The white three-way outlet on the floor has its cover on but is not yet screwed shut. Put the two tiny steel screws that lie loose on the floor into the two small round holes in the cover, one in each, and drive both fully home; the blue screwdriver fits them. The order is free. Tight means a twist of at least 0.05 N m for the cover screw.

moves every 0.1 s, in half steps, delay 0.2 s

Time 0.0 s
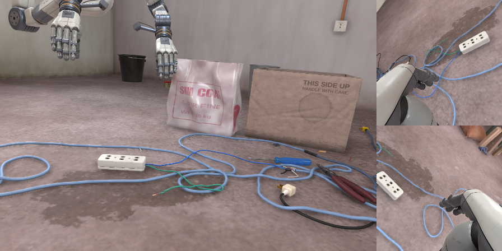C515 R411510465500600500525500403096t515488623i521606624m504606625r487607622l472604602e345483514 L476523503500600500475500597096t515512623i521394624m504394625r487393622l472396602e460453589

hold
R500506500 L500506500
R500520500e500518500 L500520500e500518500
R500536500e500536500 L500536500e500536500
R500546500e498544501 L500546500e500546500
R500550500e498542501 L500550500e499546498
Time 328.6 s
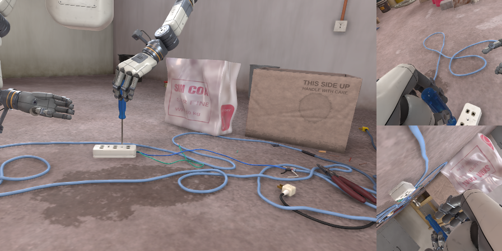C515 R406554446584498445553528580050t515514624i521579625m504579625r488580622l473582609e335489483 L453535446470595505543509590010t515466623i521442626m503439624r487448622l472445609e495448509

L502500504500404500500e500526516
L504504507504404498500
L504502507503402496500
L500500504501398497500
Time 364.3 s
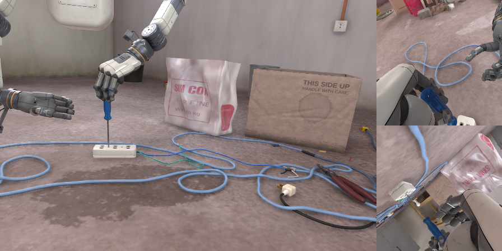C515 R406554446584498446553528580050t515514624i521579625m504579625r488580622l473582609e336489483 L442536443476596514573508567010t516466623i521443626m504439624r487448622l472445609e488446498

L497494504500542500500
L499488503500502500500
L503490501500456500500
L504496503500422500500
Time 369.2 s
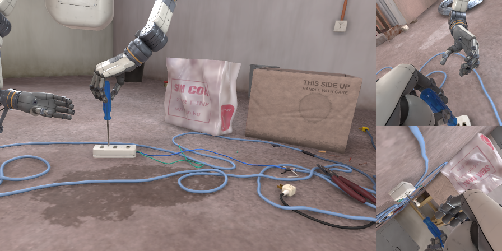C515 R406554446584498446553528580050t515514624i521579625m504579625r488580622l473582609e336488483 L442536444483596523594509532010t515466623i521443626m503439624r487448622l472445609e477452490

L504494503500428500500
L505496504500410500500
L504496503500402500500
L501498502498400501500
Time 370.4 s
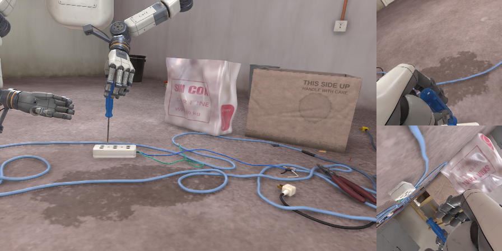C515 R406554446584498446553528580050t515514624i521579625m504579625r488580622l473582609e336489483 L443534444482596478444509583010t515466623i521443626m503439625r487448622l472445609e490454505

L500502500499394498500
L499502498499394498500
L498502496499396498500e406538465
L497502499499410498500
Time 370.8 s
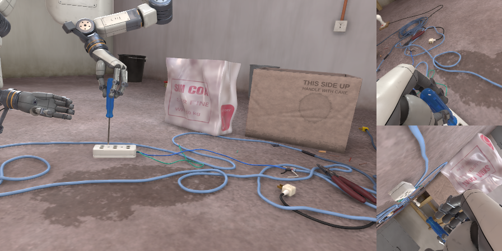C515 R406554446584498446553528580050t515514624i521579625m504579625r488580622l473582609e336489483 L444535445503596472402509518010t515466623i521443626m503439625r487448622l472445609e474467496

L498500501500450500500
hold
hold
L497502499
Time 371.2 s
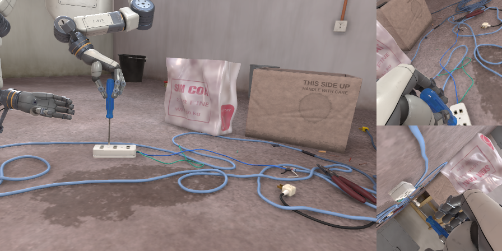C515 R406554446584498446553528580050t515514624i521579625m504579625r488580622l473582609e336489483 L444535445517596478406509467010t515466623i521443626m503439625r487448622l472445609e458473491

L497504499
L497508499
L499508498500508500500
L504506498500544500500
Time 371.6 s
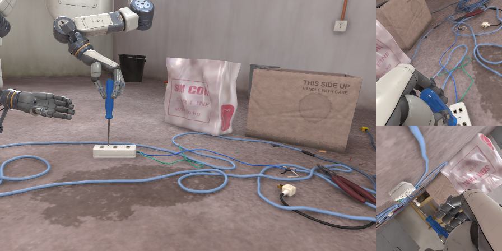C515 R406554446584498445553528580050t515514624i521579625m504579625r488580622l473582609e336489483 L443536445516596477406509468010t515466623i521443626m503439625r487448622l472445609e458473491

L506504499500584500500e573476521
L504504500500602500500
L503506501502606499500e591452532
L503506501502608499500
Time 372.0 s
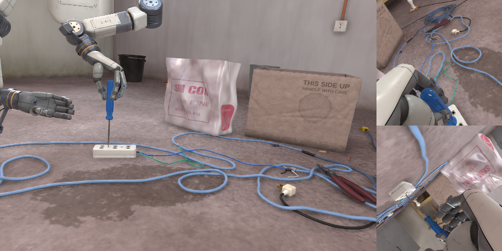C515 R406554446584498445553528580050t515514624i521579625m504579625r488580622l473582609e336489483 L444536444506596472401509508010t515466623i521443626m503439624r487448622l472445609e465471493

L503506501503610501500e583440543
L503506501501608502500
L500506500501606502500e555442538
L500506500500606500500
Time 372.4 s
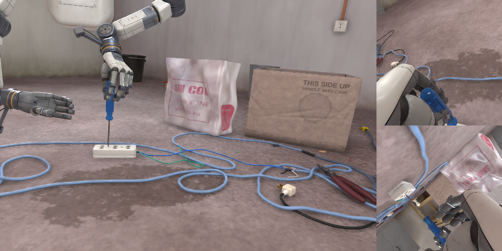C515 R406554446584497446553528580050t515514624i521579625m504579625r488580622l473582609e336489483 L443536443485596476436509577010t515466623i521443626m503439624r487448622l472445609e484460501

L500506500500606500500
L498504501500602500500
L500504500500602500500
L498506501500602500500e476508465
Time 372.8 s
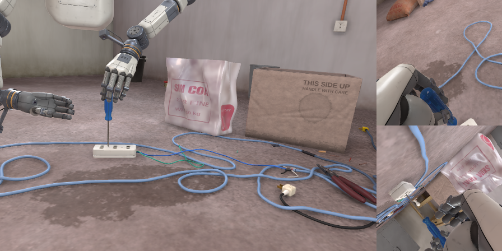C515 R406554446584498445553528580050t515514624i521579625m504579625r488580622l473582609e336489483 L443536443473596493508509599010t515466623i521443626m503439624r487448622l472445609e493449506

L498506501500604500500
L496506502502598499500
L496506502500588500500t501471487m502517492
L497504504500576500500
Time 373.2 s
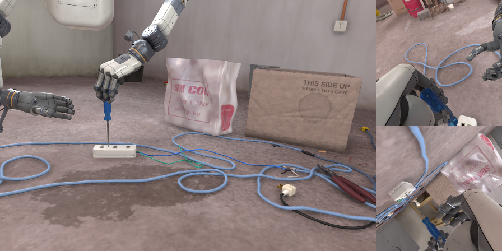C515 R406554446584498446553528580050t515514624i521579625m504579625r488580622l473582609e336489483 L442536443476596514574509567010t515466623i521443626m503439624r487448622l472445609e488448499

L497496504500548500500
L499490503500512500500m499516492
L502490504500470500500
L506494506498436501500
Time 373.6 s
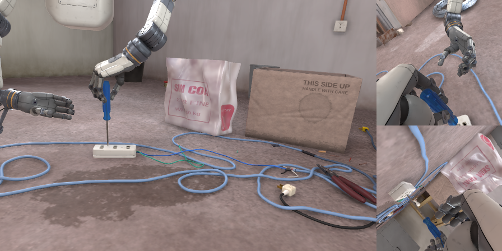C515 R406554446584498446553528580050t515514624i521579625m504579625r488580622l473582609e336489483 L442536443484596523595509529010t514466623i521443626m506438625r487448622l472445609e476453489

L504496507498418501500t504471487m501517491
L503498505500412500500
L502498504500406500500
L501496502498404501500
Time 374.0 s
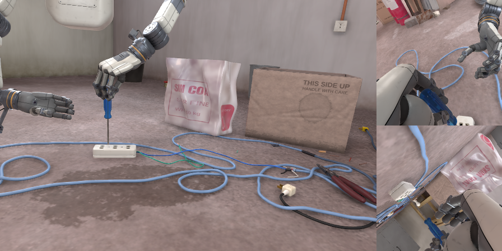C515 R406554446584498445553528580050t515514624i521579625m504579625r488580622l473582609e336489483 L442535444475596512571509570010t513466623i521443626m504438625r487448622l472445609e487448498

L500496500497404499500e512502521
L502500504499402498500e504532523
L503502505502402499500
L503502505502402499500
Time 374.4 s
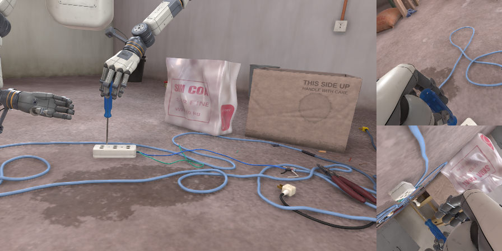C515 R406554446584498446553528580050t515514624i521579625m504579625r488580622l473582609e336489483 L442534443473596492507510599010t514466623i521443626m504438625r487448622l472445609e494445506

L501500502501400497500
L501502502501400497500t505471487e438562454
L498502501499396498500
L497502499499394498500e411560451
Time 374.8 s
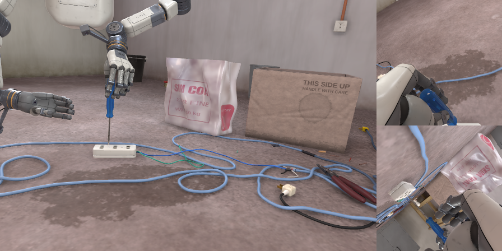C515 R406554446584498446553528580050t515514624i521579625m504579625r488580622l473582609e336488483 L443535444485596477438509578010t514466623i521443626m504438625r487448622l472445609e489457505

L497502499501396497500
L496500497499394498500
L496502497499396498500e403534469
L497502499501430497500
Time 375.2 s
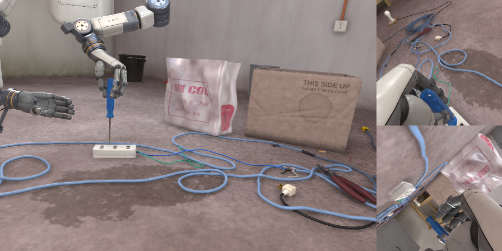C515 R406554446584498446553528580050t515514624i521579625m504579625r488580622l473582609e335489483 L444535445506596474401509510010t515466623i521443626m504439624r487448622l472445609e471469496

hold
L500500500500496500500
hold
hold
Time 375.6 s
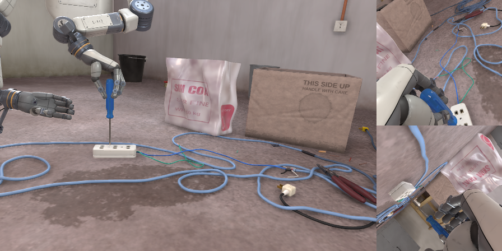C515 R406554446584498445553528580050t515514624i521579625m504579625r488580622l473582609e336488483 L444535445517596479405510469010t515466623i521443626m504439624r487448622l472445609e457474491

L498500496
L495502496
L495502496
L499504498
L500506500
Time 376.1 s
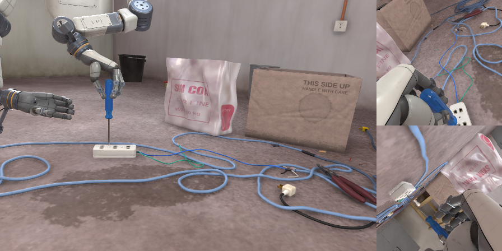C515 R406554446584498446553528580050t515514624i521579625m504579625r488580622l473582609e336488483 L443536444517596478405510469010t515466623i521443626m504439624r487448622l472445609e457474491

L500506500500508500500
L502504499500544500500
L504504500500584500500e579478523
L504504503500604500500
